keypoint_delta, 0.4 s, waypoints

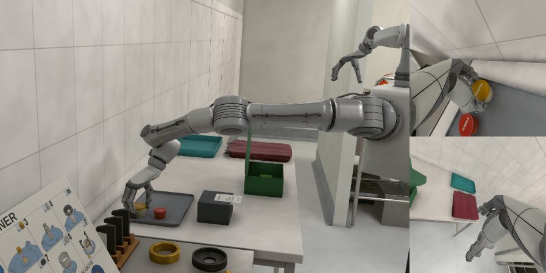R 674 181 2028, 0 100 0, -78 0 63, 104, tips 9 -10 133, 25 112 135, 7 113 135, -11 113 131. L -206 589 1387, 0 100 0, 76 0 65, 50, tips 13 -17 134, 25 -84 135, 6 -83 135, -11 -79 131. Base. Camera 626, 1 23 97, 100 -4 0

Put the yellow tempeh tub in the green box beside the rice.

R500500500500500499500499499 L531458509489499490512499509t500494500i500505499m500503499r500503500 B500500500
